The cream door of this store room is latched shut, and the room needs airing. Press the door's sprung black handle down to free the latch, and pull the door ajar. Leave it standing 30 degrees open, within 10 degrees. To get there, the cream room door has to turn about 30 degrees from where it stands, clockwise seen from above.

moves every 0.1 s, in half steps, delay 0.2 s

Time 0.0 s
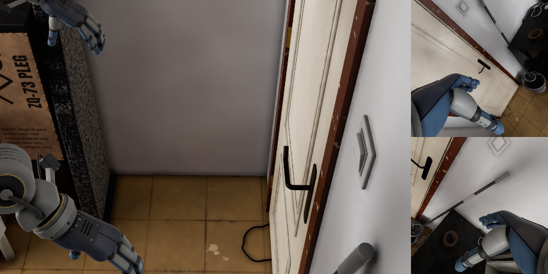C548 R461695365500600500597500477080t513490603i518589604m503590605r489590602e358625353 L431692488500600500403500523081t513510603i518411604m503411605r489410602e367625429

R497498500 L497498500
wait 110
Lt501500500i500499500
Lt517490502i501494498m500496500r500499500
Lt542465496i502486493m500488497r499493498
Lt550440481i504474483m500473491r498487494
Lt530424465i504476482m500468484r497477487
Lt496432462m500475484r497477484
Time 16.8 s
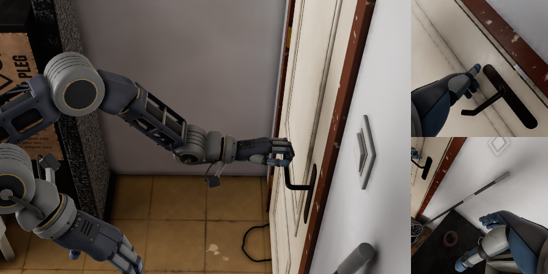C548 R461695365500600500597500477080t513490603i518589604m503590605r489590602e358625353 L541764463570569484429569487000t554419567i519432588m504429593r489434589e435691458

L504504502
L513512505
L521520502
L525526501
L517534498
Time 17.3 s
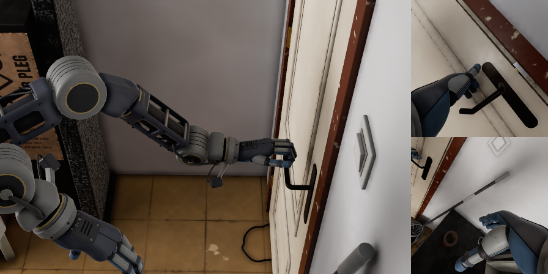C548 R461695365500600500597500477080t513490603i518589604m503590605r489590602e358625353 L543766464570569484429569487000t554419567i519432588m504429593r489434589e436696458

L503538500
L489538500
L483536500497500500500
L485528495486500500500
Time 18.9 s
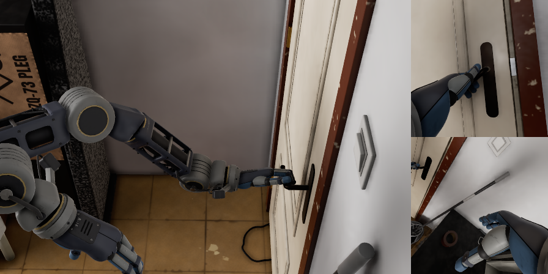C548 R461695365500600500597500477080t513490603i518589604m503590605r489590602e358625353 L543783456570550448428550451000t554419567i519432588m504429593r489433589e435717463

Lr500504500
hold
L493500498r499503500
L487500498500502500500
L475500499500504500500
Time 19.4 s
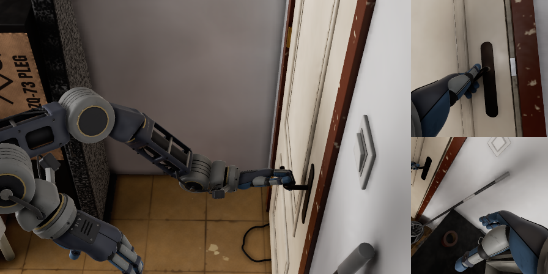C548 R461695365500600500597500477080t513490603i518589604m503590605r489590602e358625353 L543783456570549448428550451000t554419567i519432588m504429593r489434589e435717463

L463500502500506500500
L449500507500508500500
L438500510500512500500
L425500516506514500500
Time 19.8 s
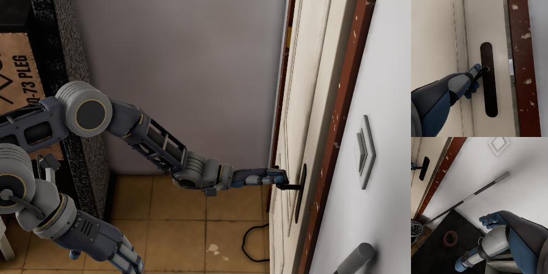C548 R461695365500600500597500477080t513490603i518589604m503590605r489590602e358625353 L536783457567549445426550455000t554419567i519432588m504429593r488434589e433714467

L414498526513516499500
L410496533517518498500
L410494536518518496500r501503500
L413494539518518496500
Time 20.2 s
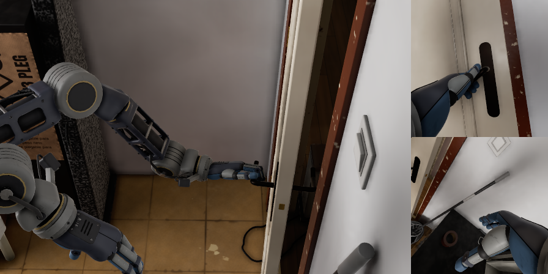C548 R461695365500600500597500477080t513490603i518589604m503590605r489590602e358625353 L520783462561554441422553468000t554419567i519432588m504429593r488435589e427706474

L413496542517518495500
L415494545519518493500
L417494546519518493500r500502500
L420492549517518492500
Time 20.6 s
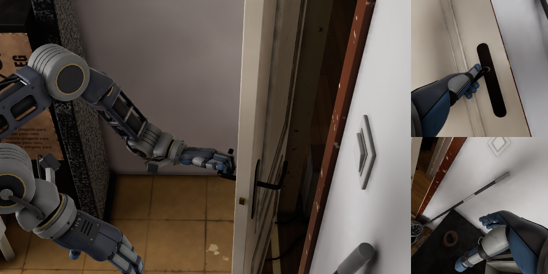C548 R461695365500600500597500477080t513490603i518589604m503590605r489590602e358625353 L502782470555560441421560486000t554419567i519432588m504429593r489435589e420701480

L422492552517518492500r500501500
L431492549517516492500
L442492544517514492500
L455492534514512492500
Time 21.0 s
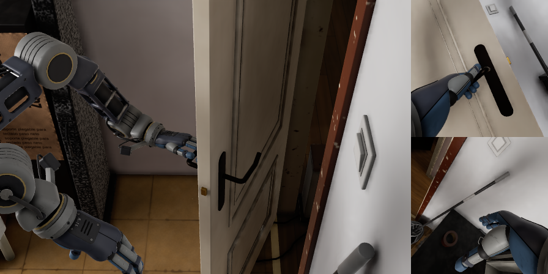C548 R461695365500600500597500477080t513490603i518589604m503590605r489590602e358625353 L486781481550564442424564505000t554419567i519432588m504429593r489435589e413699486

L465492527510510493500
L477494519507506496500r500500499
L484498512501504499500
L491498505r499500500
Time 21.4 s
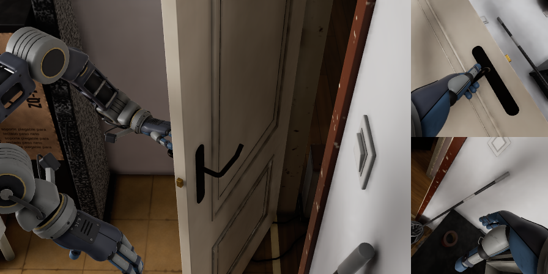C548 R461695365500600500597500477080t513490603i518589604m503590605r489590602e358625353 L478780487549567445427567516000t554419567i519432588m504429593r489435589e410698488

L496498501r499500500
L497498500
hold
hold
L499494501506500497500
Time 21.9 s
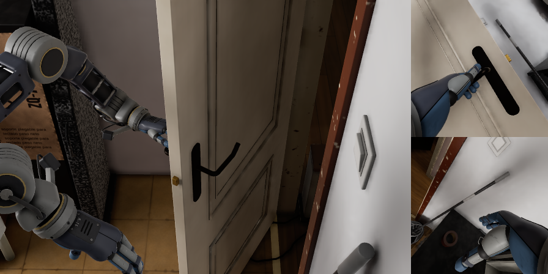C548 R461695365500600500597500477080t513490603i518589604m503590605r489590602e358625353 L477780488549567444428567517000t554419567i519432588m504429593r489435588e409699489

L503486503514500492500r500500501
L508476500516500490500
L514466495512500492500
L511454495
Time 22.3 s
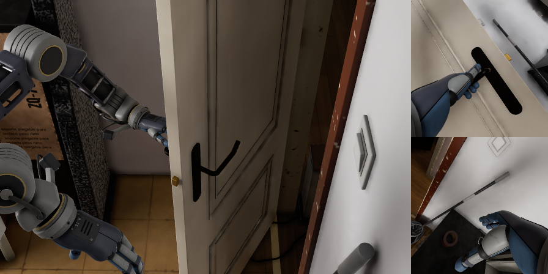C548 R461695365500600500597500477080t513490603i518589604m503590605r489590602e358625353 L479777489552569449431568522000t554419567i519432588m504429593r488434589e409696488

L501446499
L483444508
L463446519
L445454530
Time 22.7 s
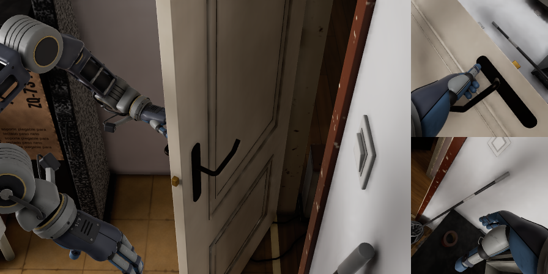C548 R461695365500600500597500477080t513490603i518589604m503590605r489590602e358625353 L479767489553569451432569524000t554419567i519432588m504429593r488434589e408687486

L437464538
L435474537500500500500
L443480532
L457488524
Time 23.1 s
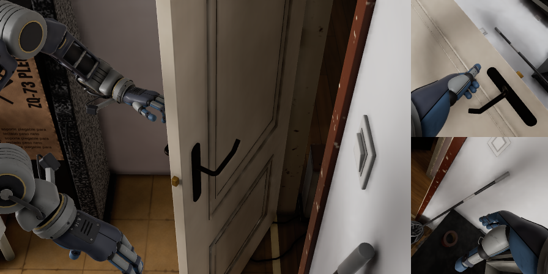C548 R461695365500600500597500477080t513490603i518589604m503590605r489590602e358625353 L467759496553569451432569524000t554419567i519432588m504429593r488434589e400680488

L473494515
L484496507
hold
hold
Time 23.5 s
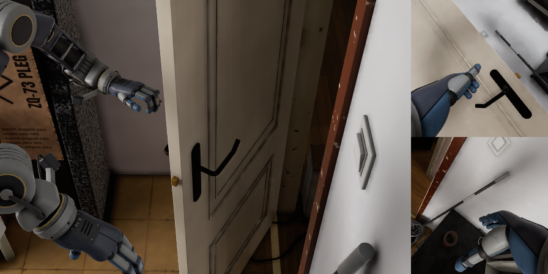C548 R461695365500600500597500477080t513490603i518589604m503590605r489590602e358625353 L460758500553569451432569524000t554419567i519432588m504429593r488434589e396680490

hold
hold
hold
hold
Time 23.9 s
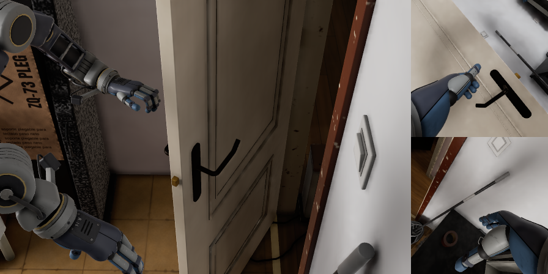C548 R461695365500600500597500477080t513490603i518589604m503590605r489590602e358625353 L460758500553569451432569524000t554419567i519432588m504429593r488434589e396680490

hold
hold
hold
hold
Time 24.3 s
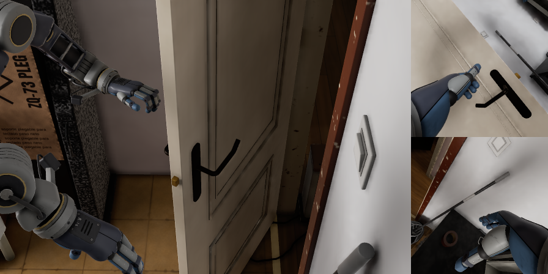C548 R461695365500600500597500477080t513490603i518589604m503590605r489590602e358625353 L460758500553569451432569524000t554419567i519432588m504429593r488434589e396680490

done
